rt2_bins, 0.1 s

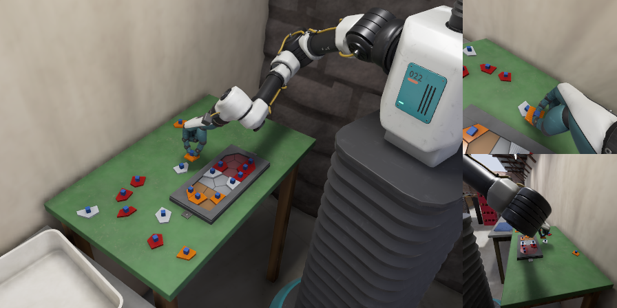R 331 -484 934, 20 6 -98, 36 -93 2, 1, tips 15 36 124, 16 59 125, 7 45 65, -10 41 58, -22 42 52. Base. Camera 825 344 1726, -47 -61 -64, -81 59 3

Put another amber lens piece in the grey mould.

0 130 134 128 128 128 142 255 128 128 128 128 128 128 128 128 128 128 128 128 128 128 128 128 128 128
